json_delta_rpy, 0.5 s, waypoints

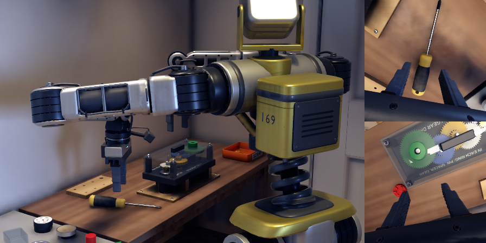R 507 -30 167, 0 0 -100, -26 96 0, 56. L 364 243 70, 0 0 -100, -77 64 -1, 50. Base. Camera -969 861 600, 83 -51 -24, -52 -85 0

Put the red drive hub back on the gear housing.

{"right": {"position": {"x": 69.6, "y": -76.5, "z": -74.3}, "rotation": {"roll": -0.2, "pitch": 0.2, "yaw": -12.3}}, "left": {"position": {"x": -1.4, "y": 0.0, "z": 108.6}, "rotation": {"roll": 0.1, "pitch": 0.2, "yaw": 0.0}}}
